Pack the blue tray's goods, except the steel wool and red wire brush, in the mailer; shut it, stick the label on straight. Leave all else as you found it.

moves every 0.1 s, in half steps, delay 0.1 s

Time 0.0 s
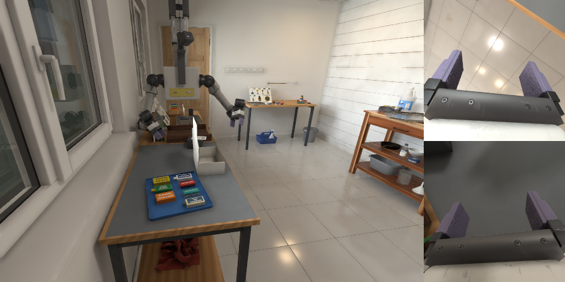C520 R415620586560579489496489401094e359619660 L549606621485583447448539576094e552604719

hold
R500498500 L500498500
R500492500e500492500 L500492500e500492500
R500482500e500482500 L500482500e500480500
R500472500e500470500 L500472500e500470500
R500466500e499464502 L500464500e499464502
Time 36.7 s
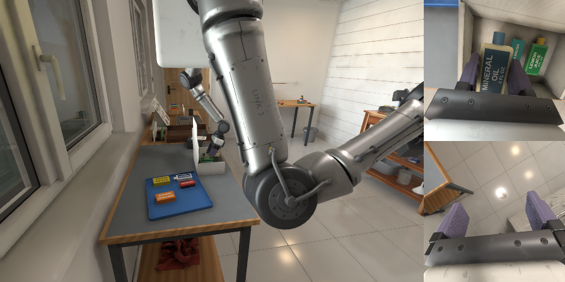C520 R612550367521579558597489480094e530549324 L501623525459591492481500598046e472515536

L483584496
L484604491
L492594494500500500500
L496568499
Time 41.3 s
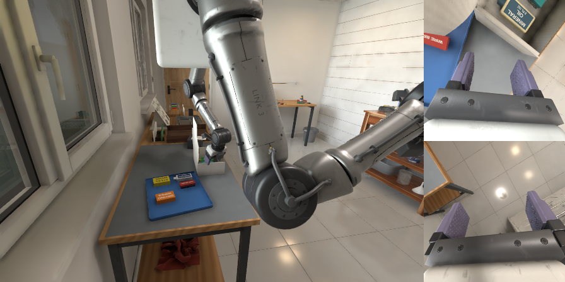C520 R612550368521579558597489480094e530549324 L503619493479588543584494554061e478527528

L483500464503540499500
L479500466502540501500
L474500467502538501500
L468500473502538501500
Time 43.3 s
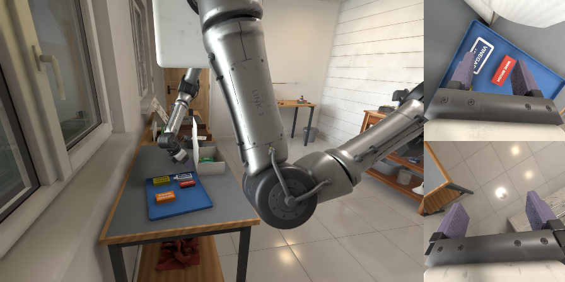C520 R612550368520579558597489480094e530549324 L468624490543584533565497424061e471526526

L471518521504538501500e504506498
L473526518503538499500e506512492
L481534514502538501500
L487528508502530501500
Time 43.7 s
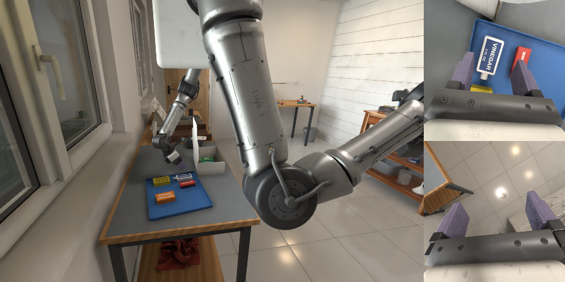C520 R612550368520579558597489480094e530549324 L462630495551584520538499407061e471527525

L495514504502516501500
hold
hold
L514540505
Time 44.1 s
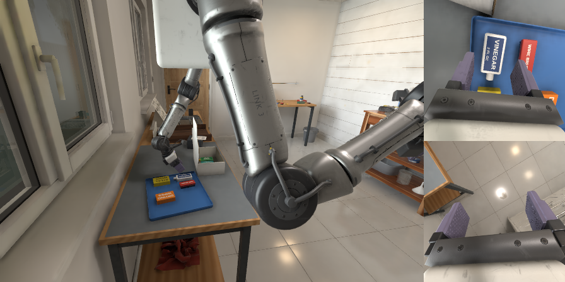C520 R612550368521579558597489480094e530549324 L461632495552584517531500405061e471528524

L524578507
L527578504
L515552503
L505526506
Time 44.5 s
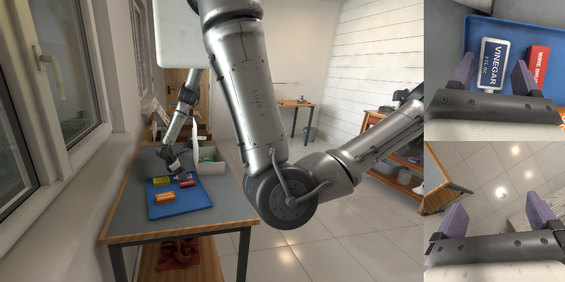C520 R612550367521579558597489480094e530549324 L465644496552584517531500405061e472535517

hold
hold
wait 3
L498500499
hold
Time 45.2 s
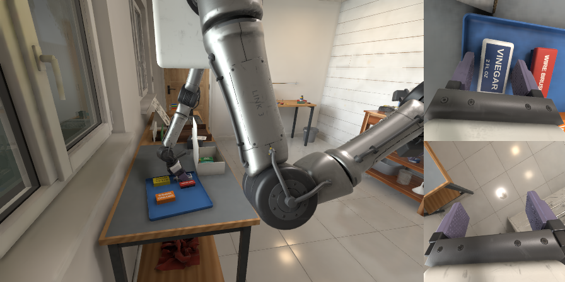C520 R612550368520579558597489480094e530549324 L466647497552584517531500405061e472536514

hold
hold
L500500500500500500482
hold
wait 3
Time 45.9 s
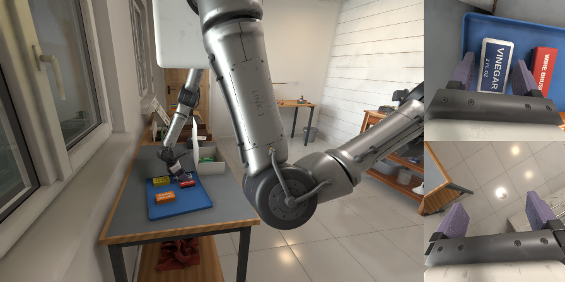C520 R612550368520579558597489480094e530549324 L465647497552584517531500405056e472536514

hold
L499494497
L499468487
L499440477500498500500
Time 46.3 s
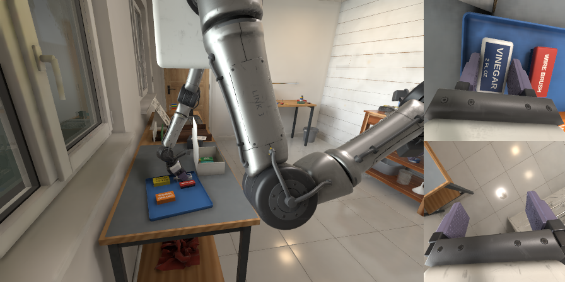C520 R612550367520579558597489480094e530549324 L465646496552584517531500405046e472536515

L504434469500486500500
L515446464498472499500
L523460460498464499500e501494506
L526468462501462498500
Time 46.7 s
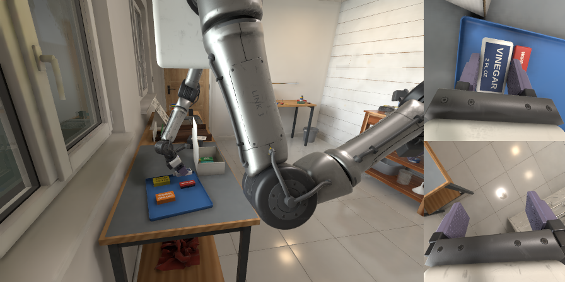C520 R612550368520579558597489480094e530549324 L467634491549584522541500409046e471531522

L530474463501460498500
L530478463500460500500
L535480466500460500500
L539482468500460500500
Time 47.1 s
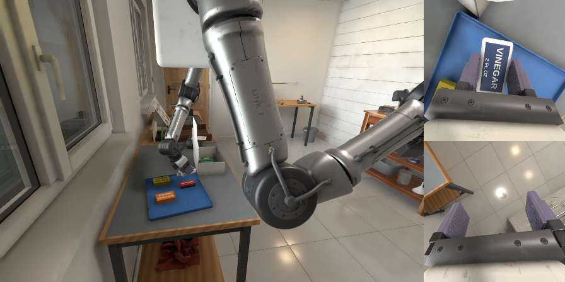C520 R612550367520579558597489480094e530549324 L473628483541584535565500424046e471531520

L541484472500460500500
L543486476500460500500
L547486484500460500500
L552488492501460498500
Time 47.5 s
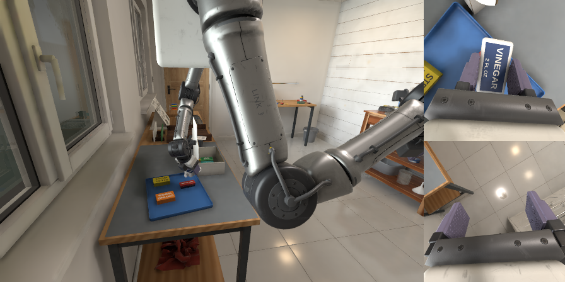C520 R612550368521579558597489480094e530549324 L481625477529584546584500446046e472533518

L552490502501460498500
L551494511500460500500
L547494523500460500500
L545496531500462500500
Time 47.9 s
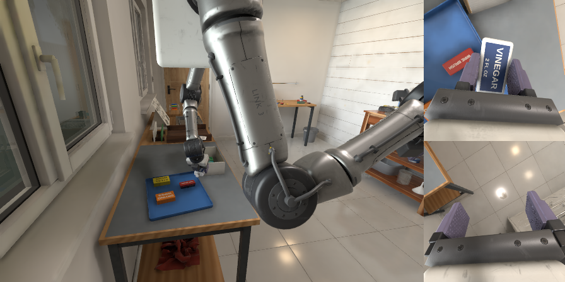C520 R612550367521579558597489480094e530549324 L492623477515584553596500473046e474535517

L537496538500462500500e518494517
L531498543500460500500e515492520
L524496550501460498500
L518496551500460500500
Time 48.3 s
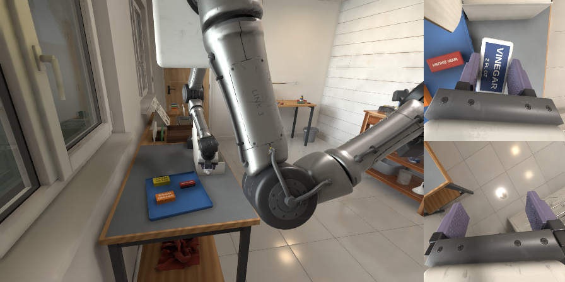C520 R612550367521579558597489480094e530549324 L500622484499584554600500501046e477534520

L511496554500460500500
L509496554500460500500
L501496554500460500500
L501496554500460500500
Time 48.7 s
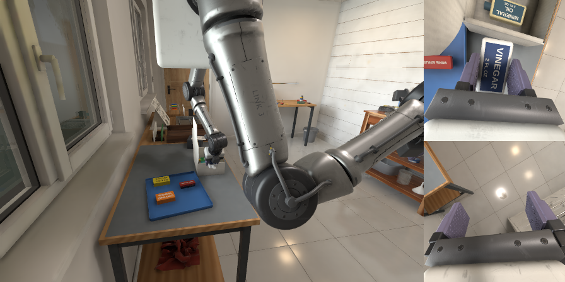C520 R612550368521579558597489480094e530549324 L503621495483584552595500530046e477530525

L499498555500460500500
L496498555500460500500
L494496554500462500500
L494496554500462500500
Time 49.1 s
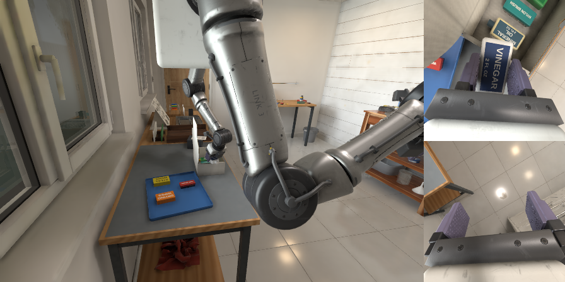C520 R612550367520579558597489480094e530549324 L502621507469584545582500557046e477525529

L493498553500460500500
L491498555500460500500
L493498553500460500500
L493498553500460500500
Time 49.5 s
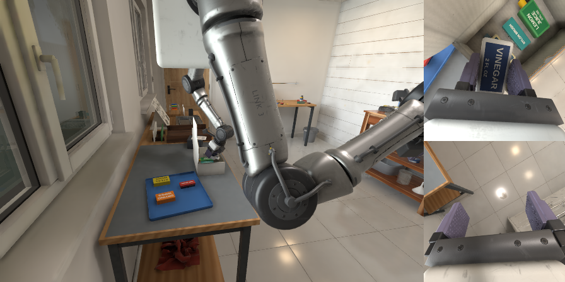C520 R612550367520579558597489480094e530549324 L501621518458584534563500578046e476520534

L493498553500460500500
L491498552502460501500
L493498553502460501500
L491500552500460500500
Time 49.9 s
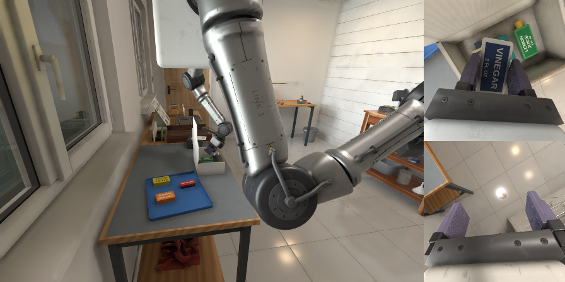C520 R612550368520579558597489480094e530549324 L499620529449584520537500593046e476516537

L490500554500460500500
L488500553500462500500
L491502552501462498500
L488504553501462498500
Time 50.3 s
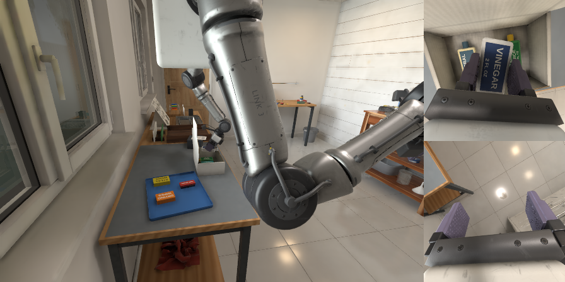C520 R612550368520579558597489480094e530549324 L497620540446584505509500600046e476514538

L478508553500464500500
L472512551500472500500
L480510532500484500500
L492506512
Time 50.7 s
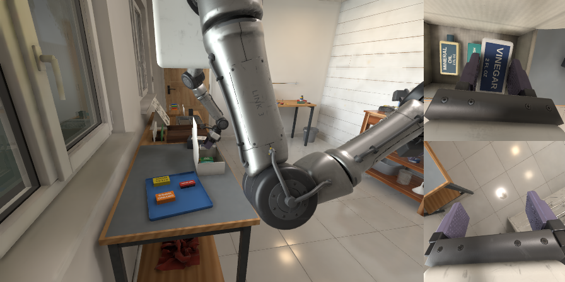C520 R612550368520579558597489480094e530549324 L492622551446584491484500599046e476515538

hold
hold
L491534499
L481568496
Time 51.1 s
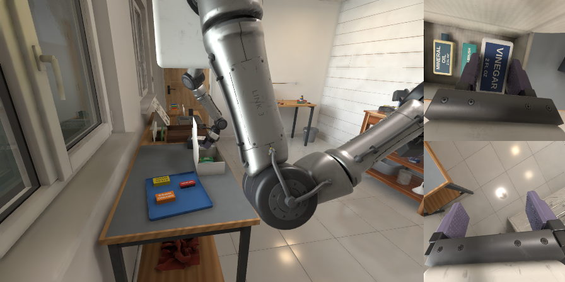C520 R612550367520579558597489480094e530549324 L491623553447584490481500598046e476516537

L483580493
L492570497
L499550502
L500532500
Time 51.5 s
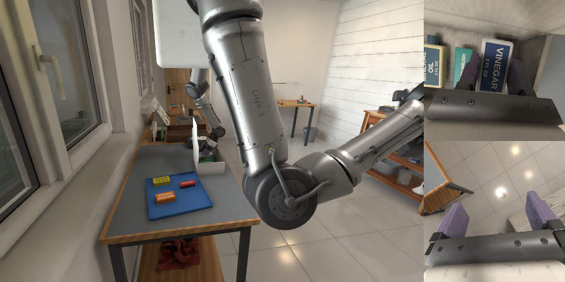C520 R612550367521579558597489480094e530549324 L489637552447584489481500598046e482528528

hold
hold
hold
L500500500
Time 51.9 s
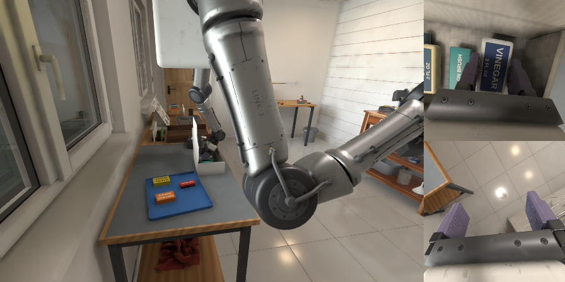C520 R612550367521579558597489480094e530549324 L489641552447584490482500598046e486532525

L500500500500498500525
hold
L500500500500500500500
hold
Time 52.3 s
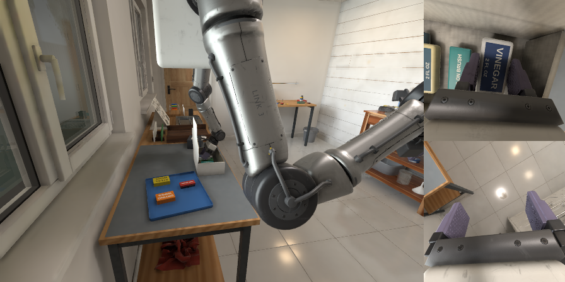C520 R612550368520579558597489480094e530549324 L488641552447584490481500598049e486532525

hold
hold
L502494501
L502466501
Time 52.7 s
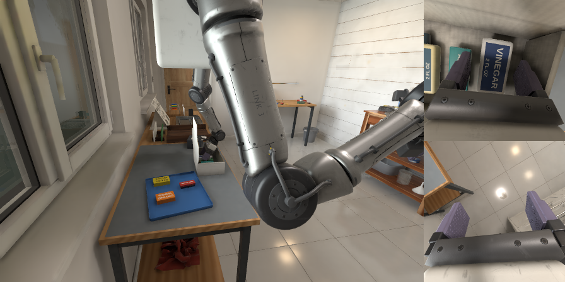C520 R612550367520579558597489480094e530549324 L489641552447584490481500598071e486532525

L507436500
L522418486
L543420462
L555442431498498499500
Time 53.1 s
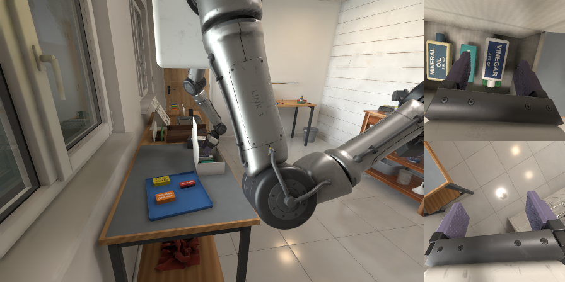C520 R611550368520579558597489481094e530549324 L492628551447584490481499598071e478522533

L558468411498496499500
L554490396499494497500
L549500390
L535502388501496498500
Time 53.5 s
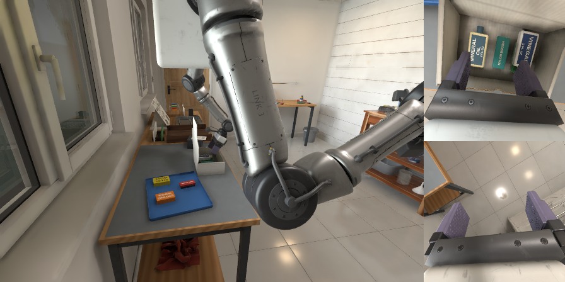C520 R612550368521579558597489480094e530549324 L503622532448585489479500598071e476519535

L525502386501494496500
L509500385501494496500
L496498386501494496500
L483496387499494497500
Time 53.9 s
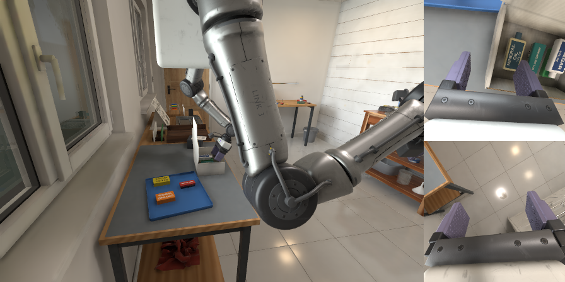C520 R612550368521579558597489480094e530549324 L508622508451586488475499597071e474525529

L471498390499494497500
L457500393499496497500
L445502399501496496500
L432504408501494496500
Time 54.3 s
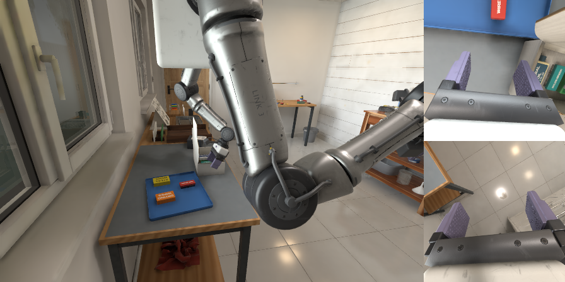C520 R612550368520579558597489480094e530549324 L501622485453587487472500596071e468529522

L422508415502494497500
L414510424501494498500
L408512432499496497500
L403512440501496496500
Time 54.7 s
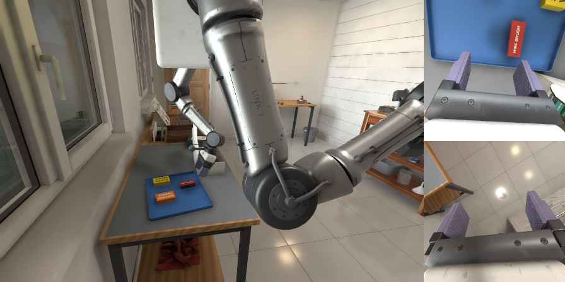C520 R612550367520579558597489480094e530549324 L485624468456589486468499595071e457530513

L399512445501494496500
L397512449499494497500
L398516454501496498500
L403528458502496497500
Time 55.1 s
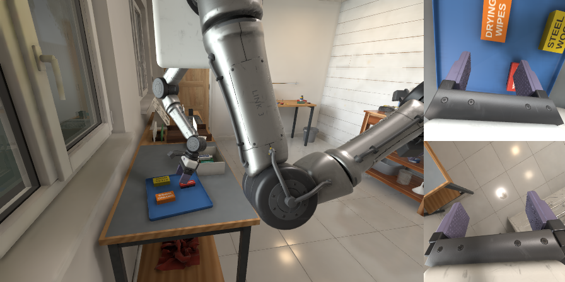C520 R612550368520579558597489480094e530549324 L464626456459590484464500593071e445526505

L414538463501496496500
L447528478
L480510494500498500500
hold
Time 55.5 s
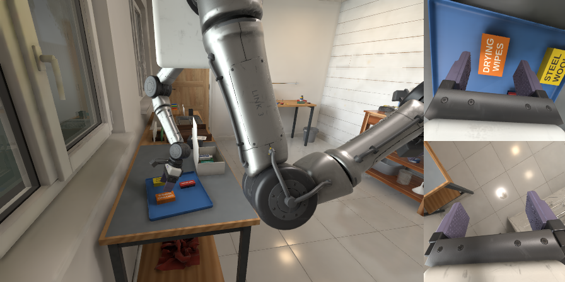C520 R611550367520579558597489480094e530549324 L449632450461591484463500593071e438525496

hold
L494542498
L489580495
L490578493
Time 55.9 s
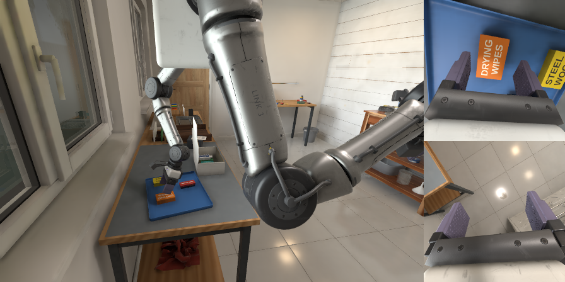C520 R611551368520579558597489480094e530549324 L448638450461591484462500593071e439526495

L493550495
L496524502
hold
hold
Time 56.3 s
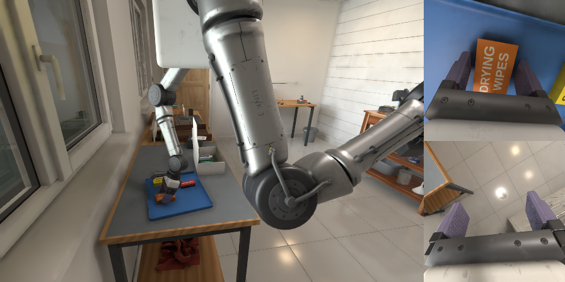C520 R612550368521579558597489480094e530549324 L447647449461591484462500593071e444533489

hold
L500500500500500500481
hold
hold
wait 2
